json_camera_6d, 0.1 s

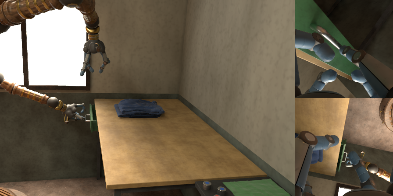R -299 -165 1622, 2 93 36, -93 -12 36, 35, tips 0 -27 179, 144 0 160, 0 27 179, -145 0 159. L -508 158 2197, 65 44 62, -50 86 -9, 14, tips 0 0 179, 34 0 133, 0 -34 132, -34 0 132. Base. Camera 1484, 7 -96 -26
{"right": {"position": [-0.299, -0.165, 1.622], "rotation": [-0.379, 0.342, -0.860, -0.925, -0.121, 0.359], "gripper": 0.035, "thumb": [0.000, -0.027, 0.179], "index": [0.144, 0.000, 0.160], "middle": [0.000, 0.027, 0.179], "ring": [-0.145, 0.000, 0.159]}, "left": {"position": [-0.508, 0.158, 2.197], "rotation": [0.576, 0.255, -0.776, -0.500, 0.861, -0.088], "gripper": 0.014, "thumb": [0.000, 0.000, 0.179], "index": [0.034, 0.000, 0.133], "middle": [0.000, -0.034, 0.132], "ring": [-0.034, 0.000, 0.132]}, "base": [0.000, 0.000, 0.000]}

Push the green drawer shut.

{"right": {"position": [-0.299, -0.165, 1.622], "rotation": [-0.379, 0.342, -0.860, -0.925, -0.121, 0.359], "gripper": 0.035, "thumb": [0.000, -0.028, 0.179], "index": [0.147, 0.000, 0.156], "middle": [0.000, 0.027, 0.179], "ring": [-0.146, 0.000, 0.158]}, "left": {"position": [-0.498, 0.158, 2.200], "rotation": [0.574, 0.254, -0.779, -0.498, 0.863, -0.086], "gripper": 0.015, "thumb": [0.000, 0.000, 0.179], "index": [0.034, 0.000, 0.132], "middle": [0.000, -0.033, 0.133], "ring": [-0.034, 0.000, 0.132]}, "base": [0.000, 0.000, 0.000]}
